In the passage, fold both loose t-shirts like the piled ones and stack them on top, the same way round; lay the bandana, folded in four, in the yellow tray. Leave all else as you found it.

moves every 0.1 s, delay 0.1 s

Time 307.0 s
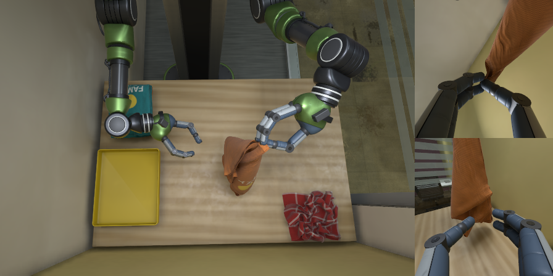C577 R493703289584521449450492414031t500475645i512523647m488523646e438666385 L534635279415511449549547427000t500504641i512493645m488495644e550666391

hold
hold
hold
hold
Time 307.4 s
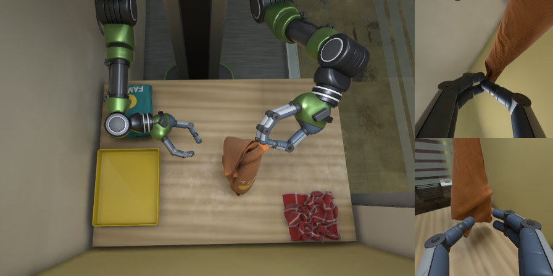C577 R493703289584521449450492414031t500475645i512523647m488523646e438666385 L534635279414510449549547427000t500504641i512493645m488495644e550666391

hold
hold
hold
hold
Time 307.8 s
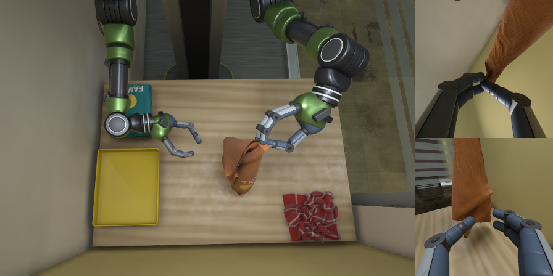C577 R493703289584521449450492414031t500475645i512523647m488523646e438666385 L534635279414510449549547427000t500504641i512493645m488495644e550666391

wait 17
L500500501500501500500
R500500501 L500500501500503500500
R501500502500499500500 L501501502500505500500
R501499503i500501500m500501500 L502501502500506500500
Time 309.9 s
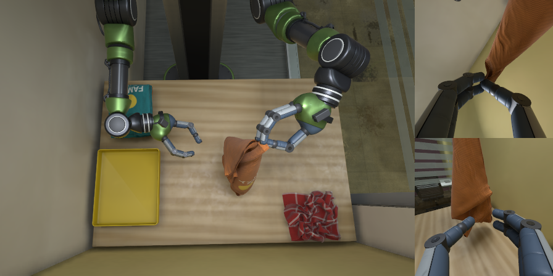C577 R493703289584521449450492414031t500475645i512523647m488523646e438666385 L534635279414510450548547426000t500504641i512493645m488495644e551666390

R501499503501499500500 L502501503499508501500
R501498504501498500500t500499500 L502500503499509501500
R501498504 L502501503499510501500
R501498504500498500500i500501500m500501500 L502501503499510501500
